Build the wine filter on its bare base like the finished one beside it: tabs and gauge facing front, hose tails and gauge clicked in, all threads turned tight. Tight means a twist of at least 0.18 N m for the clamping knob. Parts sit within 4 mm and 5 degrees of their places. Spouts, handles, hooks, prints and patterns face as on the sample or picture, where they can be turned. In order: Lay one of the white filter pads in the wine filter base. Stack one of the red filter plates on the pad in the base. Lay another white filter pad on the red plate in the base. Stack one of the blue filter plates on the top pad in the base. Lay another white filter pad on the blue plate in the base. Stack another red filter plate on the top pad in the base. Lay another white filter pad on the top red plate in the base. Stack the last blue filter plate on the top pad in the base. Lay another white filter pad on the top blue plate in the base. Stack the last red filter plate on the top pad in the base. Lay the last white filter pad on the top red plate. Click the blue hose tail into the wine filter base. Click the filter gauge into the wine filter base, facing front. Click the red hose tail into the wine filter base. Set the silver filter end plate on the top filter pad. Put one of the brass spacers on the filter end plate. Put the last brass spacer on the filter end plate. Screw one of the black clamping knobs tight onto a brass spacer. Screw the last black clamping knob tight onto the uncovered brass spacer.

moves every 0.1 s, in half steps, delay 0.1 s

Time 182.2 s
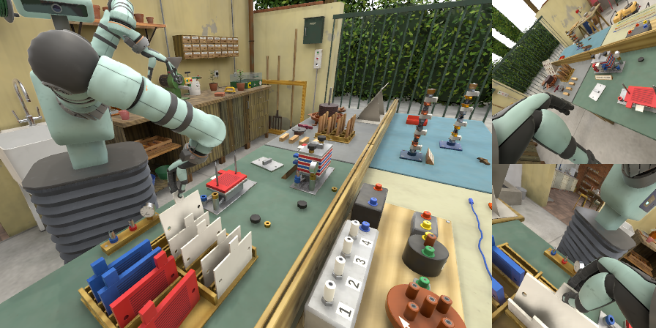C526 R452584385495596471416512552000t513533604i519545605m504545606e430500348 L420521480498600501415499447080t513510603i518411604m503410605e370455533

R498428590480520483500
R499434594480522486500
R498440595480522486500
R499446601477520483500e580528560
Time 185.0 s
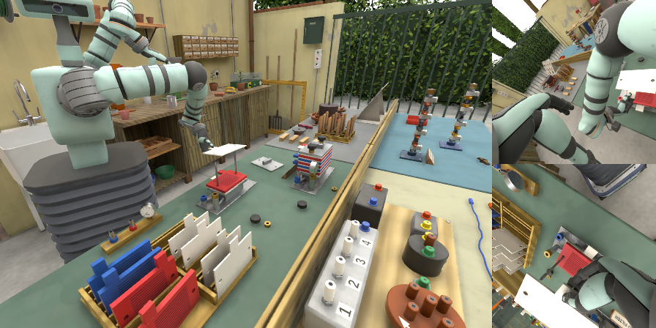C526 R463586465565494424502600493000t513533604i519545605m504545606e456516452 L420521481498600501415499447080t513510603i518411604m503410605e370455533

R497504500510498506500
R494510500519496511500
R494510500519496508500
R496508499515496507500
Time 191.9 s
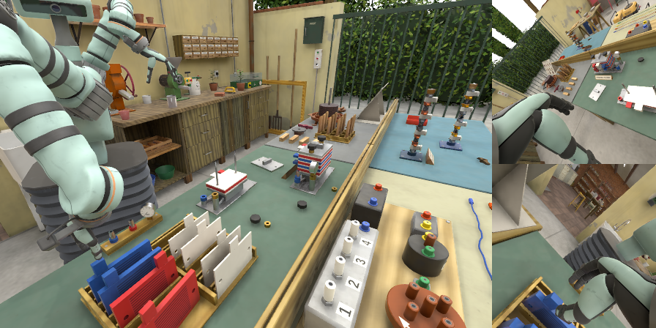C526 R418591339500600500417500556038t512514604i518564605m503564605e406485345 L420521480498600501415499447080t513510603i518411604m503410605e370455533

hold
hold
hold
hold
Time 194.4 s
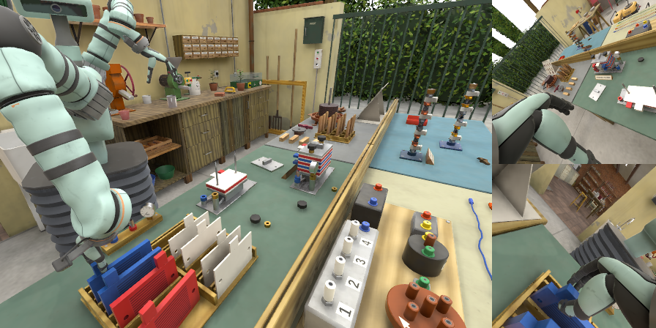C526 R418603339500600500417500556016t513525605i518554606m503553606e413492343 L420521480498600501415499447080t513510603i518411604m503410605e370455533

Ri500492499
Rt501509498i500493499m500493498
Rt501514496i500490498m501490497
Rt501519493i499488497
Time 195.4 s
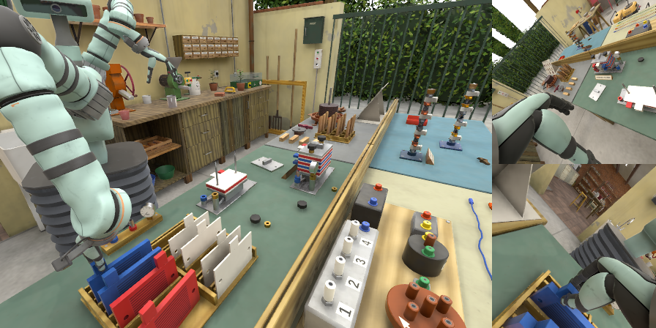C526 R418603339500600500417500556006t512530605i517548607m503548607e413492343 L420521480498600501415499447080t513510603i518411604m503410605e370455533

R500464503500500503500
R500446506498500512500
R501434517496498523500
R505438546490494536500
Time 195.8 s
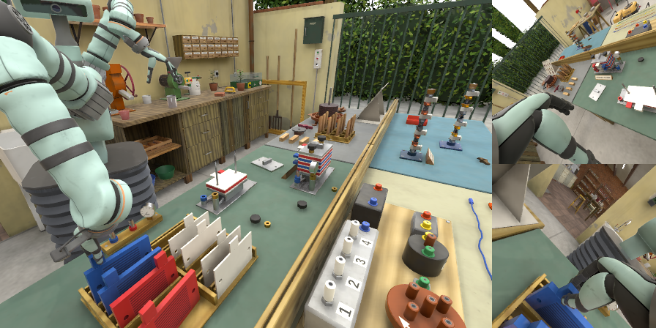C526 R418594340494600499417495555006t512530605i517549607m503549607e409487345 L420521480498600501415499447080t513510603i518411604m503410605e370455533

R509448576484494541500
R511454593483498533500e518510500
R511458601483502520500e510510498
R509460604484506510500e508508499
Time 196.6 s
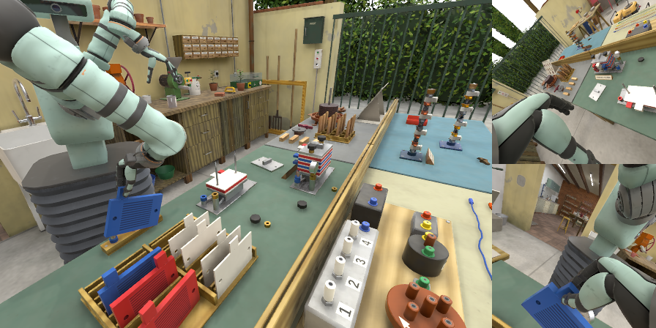C526 R423575378467591476422488562006t512531605i516549607m503549607e415490345 L420521481498600501415499447080t513510603i518411604m503410605e370455533

R520470606482520485500
R523474606479522482500
R525476607477522481500
R529480608475522477500
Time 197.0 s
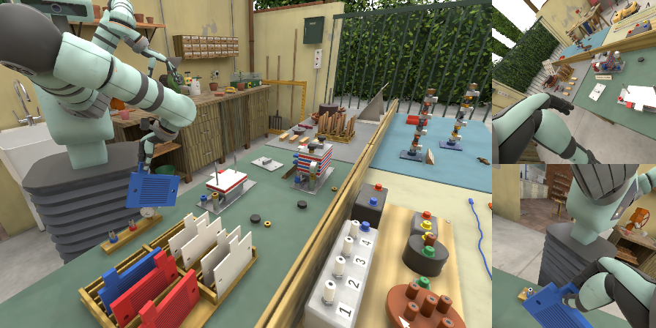C526 R428569401474590465431509572006t512531605i516549607m503549607e427496347 L420521480498600501415499447080t513510603i518411604m503410605e370455533

R533484606469522474500
R537492605465520470500
R543498604460518466500e618554608
R545504598458510462500e608540633
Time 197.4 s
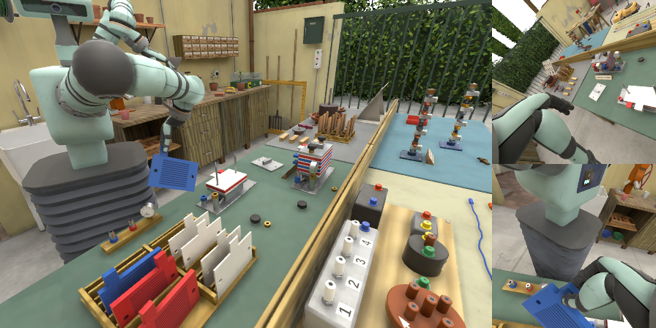C526 R436567420483584448445536575006t512531605i516549607m503549607e445506357 L420521480498600501415499447080t513510603i518411604m503410605e370455533

R545512590455502457500e588522653
R540520573455492454500
R538524558456482455500
R532528543461472456500
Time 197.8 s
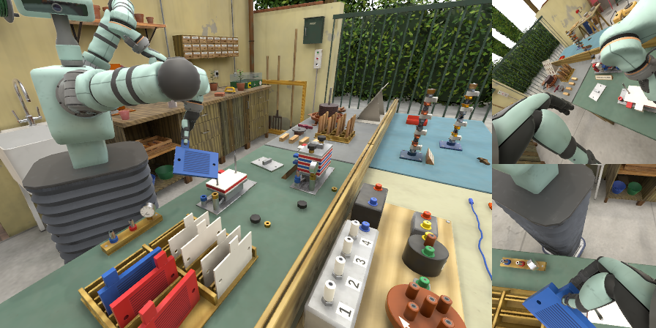C526 R448570439508559420464577553006t512531605i516549607m503550607e466512396 L420521481498600501415499447080t513510603i518411604m503410605e370455533

R528530532464466456500
R523534522467460459500
R520534517471454460500
R515534513477450462500
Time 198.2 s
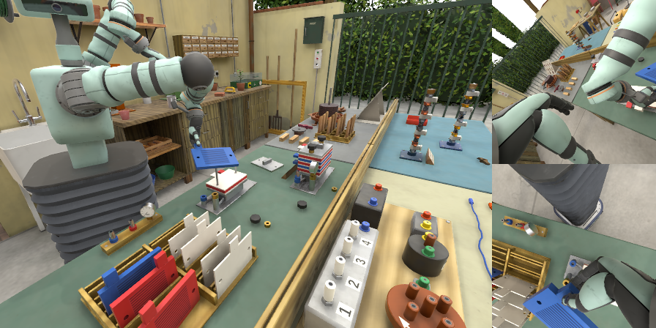C526 R456577445544528415482596522006t511531605i517549607m503550608e467509421 L420521481498600501415499447080t513510603i518411604m503410605e370455533

R510532513482448466500
R499524526489448467500e469492599
R490516536495452469500e460490600
R486502538498468480500e465496573
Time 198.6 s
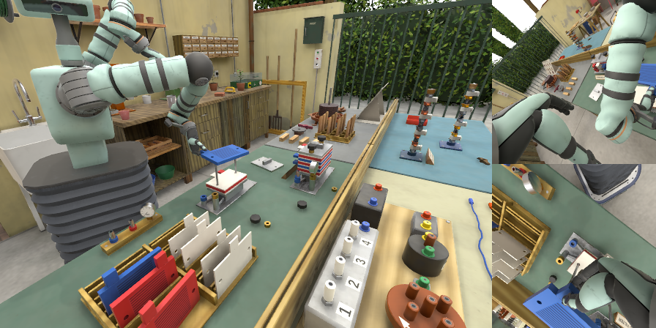C526 R459583450577503437502600507006t511531605i517549607m503550608e461509442 L420521481498600501415499447080t513510603i518411604m503410605e370455533

R489490535502486488500
R492494519
R496496505501498498500
hold
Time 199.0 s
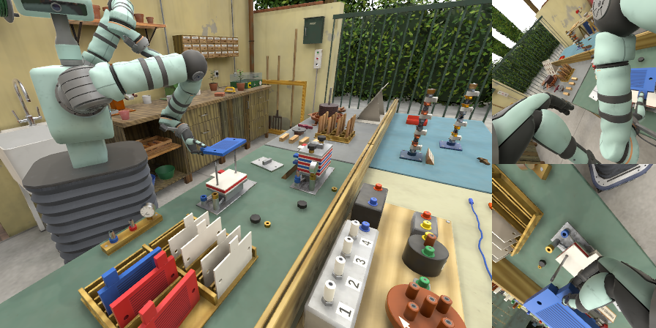C526 R457582457583497445509599508006t511531605i517549607m503550608e457508448 L419521481498600501415499447080t513510603i518411604m503410605e370455533

hold
hold
hold
hold
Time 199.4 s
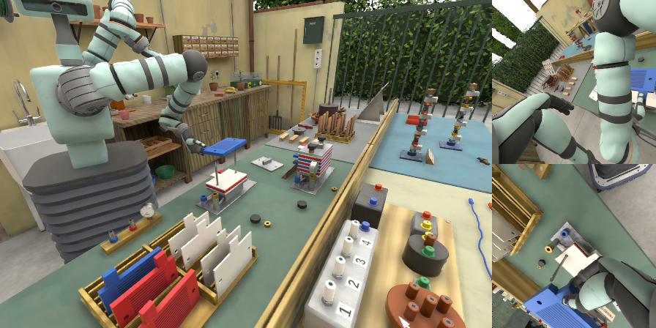C526 R457582456584497445509599508006t511531605i517549607m503550608e457508447 L420521481498600501415499447080t513510603i518411604m503410605e370455533

R497496497
hold
hold
hold
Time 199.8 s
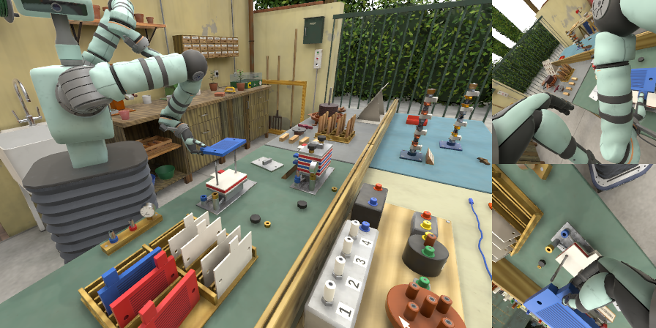C526 R457582456584497445509599508006t511531605i517549607m503550608e457508447 L420521481498600501415499447080t513510603i518411604m503410605e370455533

R496510499500502506500
R496522499502502513500
R497522497502500513500
R497516497502500510500
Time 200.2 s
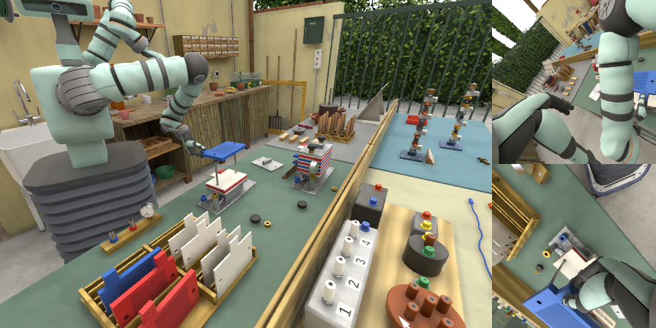C526 R457586456583503445502600509006t511531605i517549607m503550608e459511445 L420521481498600501415499447080t513510603i518411604m503410605e370455533

R497508497
hold
R497496500500500500500
hold
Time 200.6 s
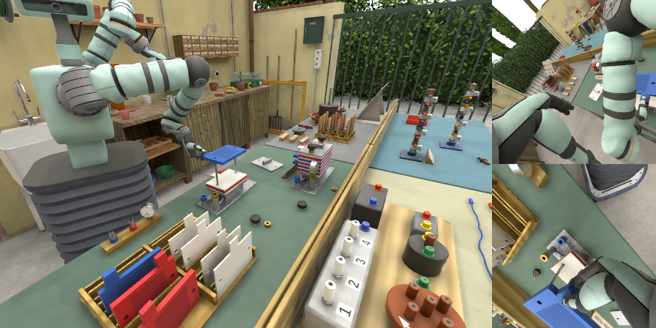C526 R457588456583506445500600510006t511531605i517549607m503550608e460512444 L420521481498600501415499447080t513510603i518411604m503410605e370455533

R497498500
hold
R497500500
R497508500
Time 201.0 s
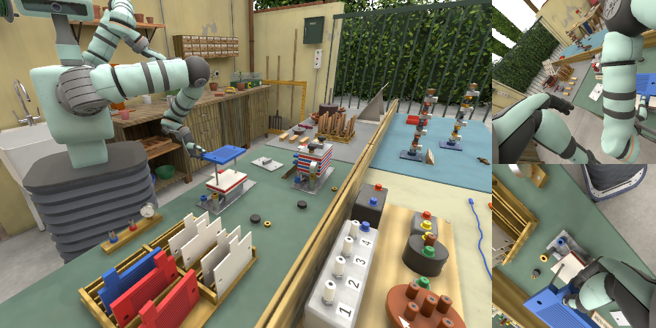C526 R456588456583506445499600510006t511531605i517549607m503550608e460512444 L420521481498600501415499447080t513510603i518411604m503410605e370455533

R497518500
R497528500
R498538499
R498554499
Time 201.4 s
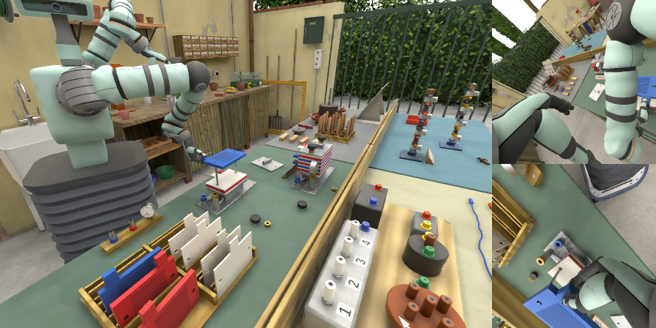C526 R456594456583506444500600510006t511531605i517549607m503550608e460516445 L420521481498600501415499447080t513510603i518411604m503410605e370455533

R497566500
R497564500502500501500
R498554499503500503500
R498538499503500503500
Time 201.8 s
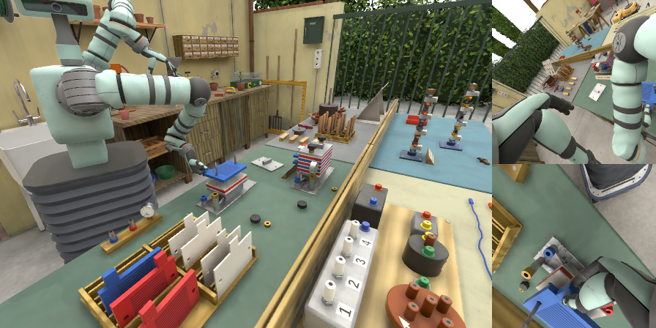C526 R456609456583507444499599510006t511531605i517549607m503550608e458530446 L420521481498600501415499447080t513510603i518411604m503410605e370455533

R498522499503500503500
R498508499
hold
hold
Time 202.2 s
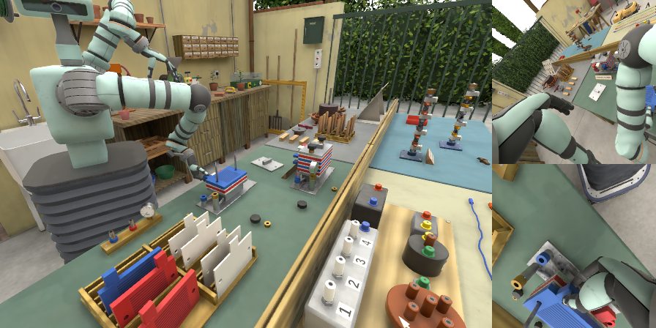C526 R456613456582509444497599511006t511531605i517549607m503550608e458533445 L420521481498600501415499447080t513510603i518411604m503410605e370455533

R497496500t500504499i500489496m501492497
R496496502500500500500t500501500i500496499m500497499
R493498502t500501500i500501500m500501500
R492498504t500502499i500503500m500503500
R488496508t500501499i500503500m500503500
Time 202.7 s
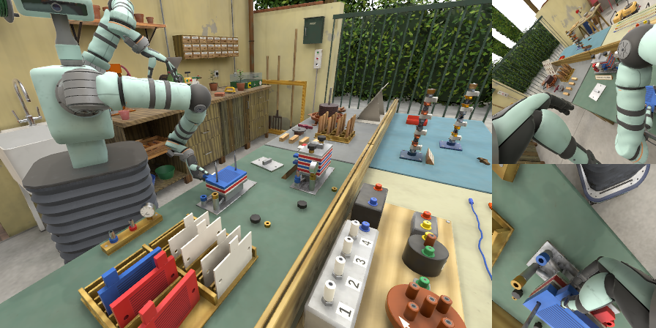C526 R456613456582509444497599511009t511527606i517548607m503550607e458533446 L420521481498600501415499447080t513510603i518411604m503410605e370455533

R483496511t500499500i499503500m500503500
R478496513t500495499i499506499m500505499
R476496513t501491499i500509498m500507498
R469498518t502490499i501509498m500508498
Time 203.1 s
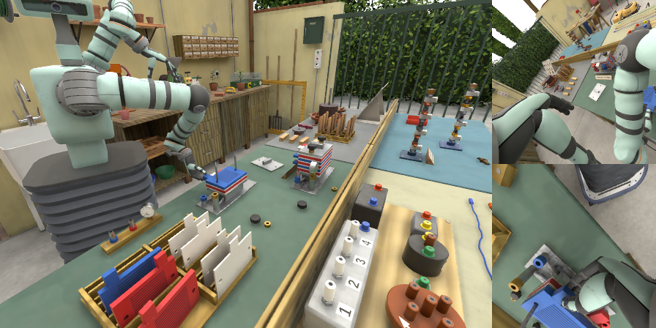C526 R452613459582509444497599511016t511526605i516554606m503555607e456534449 L420521481498600501415499447080t513510603i518411604m503410605e370455533

R465498520500500503500t502493500m500505499
R470494511504500511500i501502500
R479490498508500522500
R490486478510500529500
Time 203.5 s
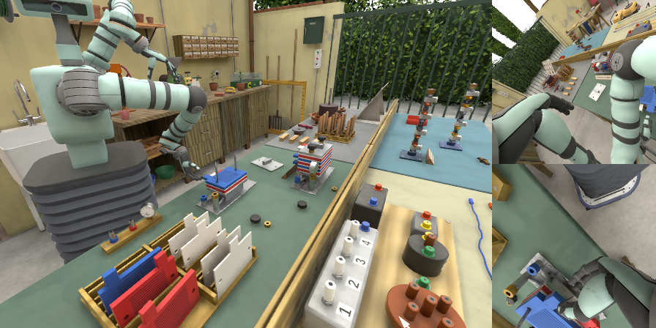C526 R446612462582515444491599513031t513518604i517561605m503561606e456534449 L419521481498600501415499447080t513510603i518411604m503410605e370455533

R497482461509500533500m500499499
R501480449510500535500
R506478443509500533500
R510476438507500535500
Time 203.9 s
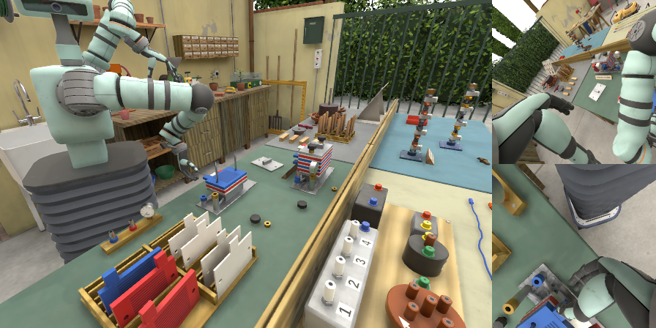C526 R445610455576536447469593520031t513518605i517561605m503560605e463531434 L420521481498600501415499447080t513510603i518411604m503410605e370455533

R511476434507500535500
R514476431506502534500
R514474428506502534500
R516472425507502535500
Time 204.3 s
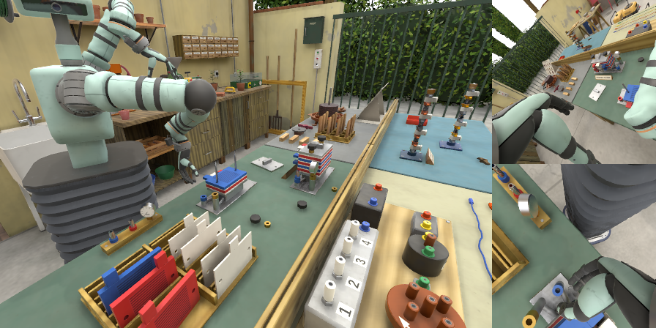C526 R448606438561561450443578526030t513518605i517561605m503560605e467523399 L420521481498600501415499447080t513510603i518411604m503410605e370455533

R517472420507504535500
R518470416506506534500
R518468413507506532500
R519468412510508532500
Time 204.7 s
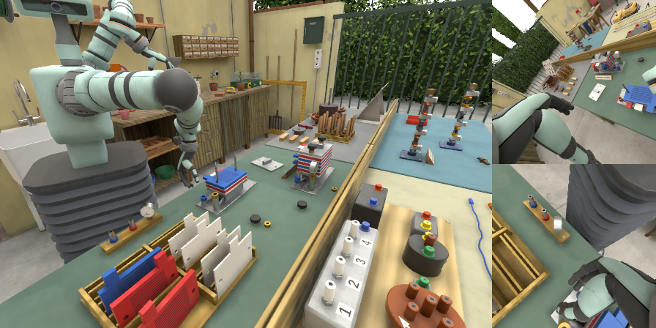C526 R451601423544577453427561531030t513518605i517561605m503560605e461516378 L420521480498600501415499447080t513510603i518411604m503410605e370455533

R519466409511508533500
R517464405511508533500
R516466404513510532500
R516468406515512529500
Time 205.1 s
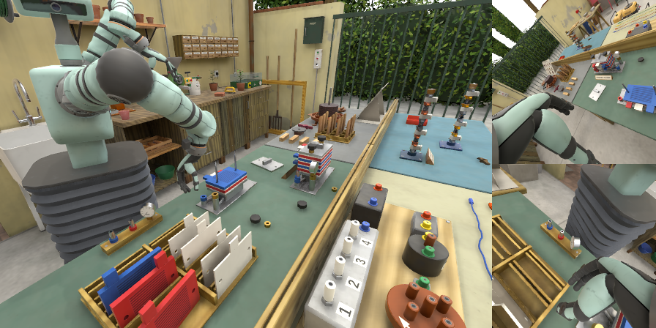C526 R455594402520589459417537541030t513518605i517561605m503560605e445507358 L420521480498600501415499447080t513510603i518411604m503410605e370455533

R514472409516514527500
R510480420518512525500
R507492433518510523500
R504504459511506517500
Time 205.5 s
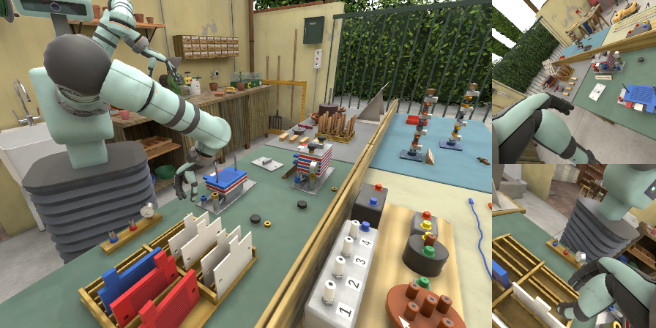C526 R458589381494596473416510554030t513518605i517561605m503560605e434502349 L420521480498600501415499447080t513510603i518411604m503410605e370455533

R500512482507504511500
R498508496503502505500
hold
hold
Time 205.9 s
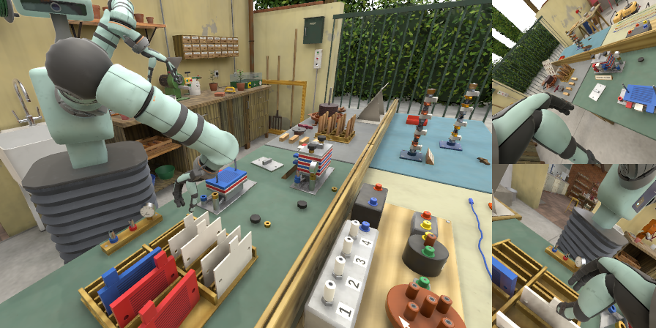C526 R458591377486597479418500557030t513518605i517561605m503560605e435504350 L420521480498600501415499447080t513510603i518411604m503410605e370455533

hold
R497508500t500503500i500498500m500498500
R499522502t500505500i500496500m500496500
R499532502499498502500t500505500i500496500
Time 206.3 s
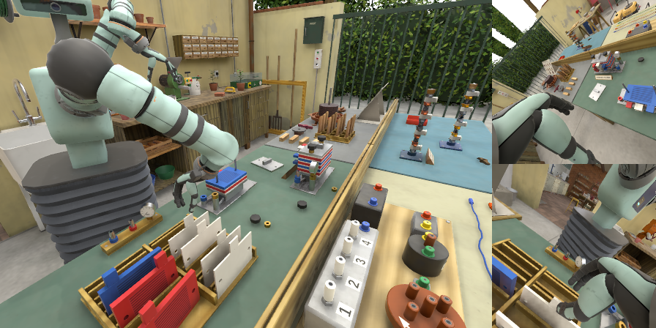C526 R458592377486597478418501557030t513518605i517560605m503560605e436504350 L420521480498600501415499447080t513510603i518411604m503410605e370455533

R499538502t500504500i500496500m500496500
R499534502500500500500t501510498i500494499
R496526502t500501500i500499500m500499500
R496512502t501510497i500493498m500497499
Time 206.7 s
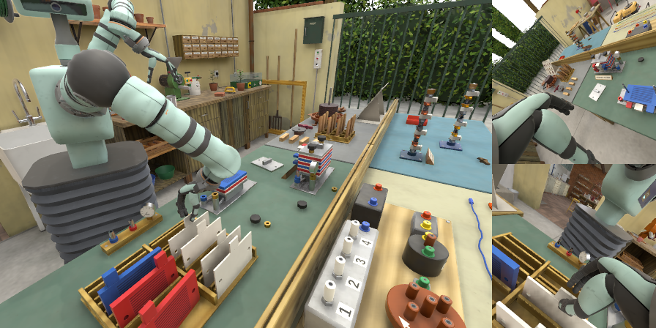C526 R458602377485596478417500556016t513526604i517554605m503555605e441509353 L420521481498600501415499447080t513510603i518411604m503410605e370455533

Rt499497501i500501501m500500501
hold
Rm500501501
hold
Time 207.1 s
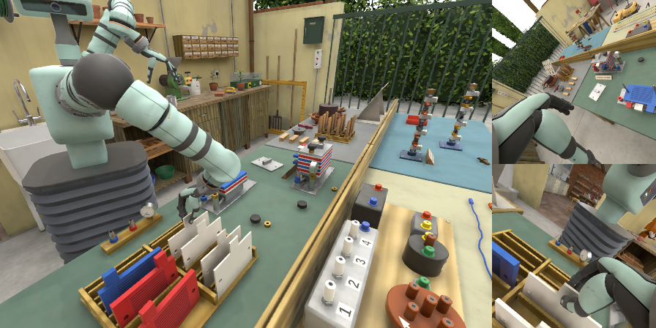C526 R458603377485596478417500556016t513526604i517554605m503555606e441509353 L420521480498600501415499447080t513510603i518411604m503410605e370455533

hold
hold
hold
hold
